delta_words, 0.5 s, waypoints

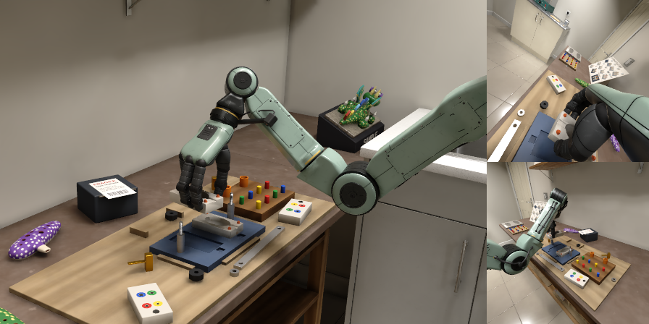R -56 528 1255, -1 100 0, -63 -1 -77, 52, tips 20 19 149, 30 90 150, 8 90 150, -13 51 67. Base. Camera 1477, 2 33 94, 100 -5 0

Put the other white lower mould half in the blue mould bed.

R right 6 down 76 away 9 ccw 8 close 15t502529494i499486497m500486496r500500500 B500500500
